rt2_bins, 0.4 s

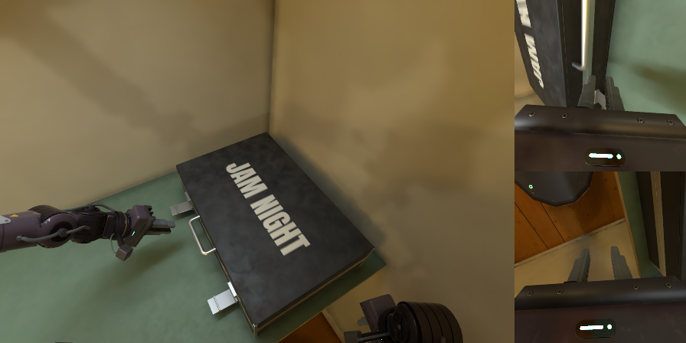R 271 -199 142, 13 5 -99, 91 40 14, 31. L 444 330 122, 46 -55 -70, -45 54 -71, 14. Base. Head 10 48. Camera 130 16 767, 66 11 -74, 17 -99 0

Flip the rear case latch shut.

0 128 128 128 128 128 128 183 150 157 118 129 128 128 233 128 128 128 128 128
